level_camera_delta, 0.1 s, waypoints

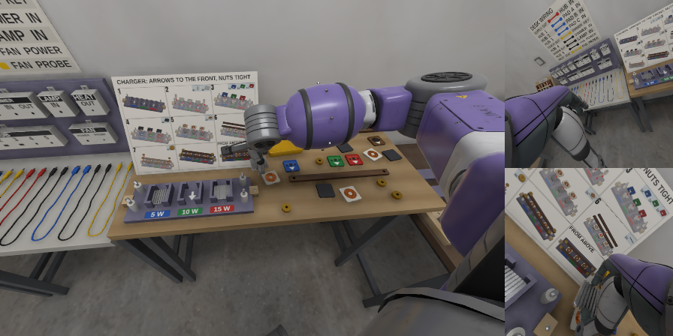R 18 428 392, 17 98 -5, -19 9 98, 28, tips 17 17 108, 16 76 108, 6 45 64, -10 43 57. L -389 126 -133, 0 100 0, 53 0 -85, 96, tips 15 12 123, 21 -106 124, 4 -106 125, -13 -107 122. Base. Head -32 49. Camera 503, 0 75 66, 100 0 0

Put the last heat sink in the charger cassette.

R450490480499501500485t500512497i502488496m500500499r500500499 L500500500500500500500 B500500500 E501499
